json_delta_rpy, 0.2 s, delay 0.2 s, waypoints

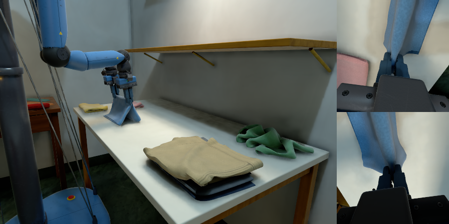R 390 -119 125, 13 0 -99, 99 5 13, 9. L 381 63 125, 12 1 -99, -99 -5 -12, 11. Base. Camera -48 -1177 350, 53 81 -25, 84 -54 0

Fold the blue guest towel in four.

{"right": {"position": {"x": 11.1, "y": -1.2, "z": 40.0}, "rotation": {"roll": 0.2, "pitch": -4.7, "yaw": -0.5}, "grip": 0.01}, "left": {"position": {"x": 13.8, "y": 3.0, "z": 40.0}, "rotation": {"roll": 0.4, "pitch": -5.2, "yaw": -0.5}, "grip": 0.08}, "base": {"forward": 0.1, "left": 0.1, "turn_left": 0.0}}
